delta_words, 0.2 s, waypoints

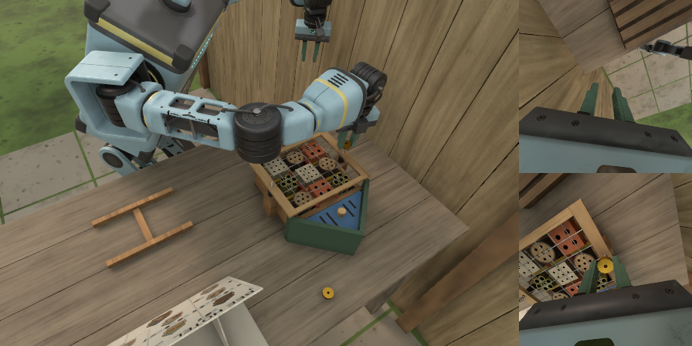R 263 684 674, 0 100 0, 96 0 27, 26. L 187 650 1049, 1 100 0, -99 1 14, 26. Base. Camera 1651, 2 77 63, 100 -2 0

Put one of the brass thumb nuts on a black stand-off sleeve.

R down 5 close 10 L right 0 B500500500
